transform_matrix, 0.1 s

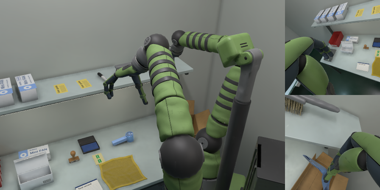R 334 -592 525, -8 14 -99, 40 -90 -16, 0, tips 16 26 147, 15 42 143, 6 35 77. L 360 -13 709, 0 0 -100, -100 0 0, 118, tips 15 27 141, 23 -110 144, 6 -110 144. Camera 14 813 1283, 28 -80 -53, -94 -34 1
right matrix: 0.915 0.396 -0.081 0.334 0.404 -0.905 0.137 -0.592 -0.019 -0.158 -0.987 0.525; gripper: 0.000; thumb: 0.016 0.026 0.147; index: 0.015 0.042 0.143; middle: 0.006 0.035 0.077
left matrix: 0.001 -1.000 -0.001 0.360 -1.000 -0.001 0.002 -0.013 -0.002 0.001 -1.000 0.709; gripper: 0.118; thumb: 0.015 0.027 0.141; index: 0.023 -0.110 0.144; middle: 0.006 -0.110 0.144

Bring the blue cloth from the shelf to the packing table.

right matrix: 0.946 0.314 -0.078 0.360 0.323 -0.933 0.161 -0.539 -0.022 -0.177 -0.984 0.489; thumb: 0.015 0.037 0.147; index: 0.017 0.034 0.140; middle: 0.006 0.035 0.074
left matrix: 0.000 -1.000 0.000 0.360 -1.000 0.000 0.000 -0.013 0.000 0.000 -1.000 0.709
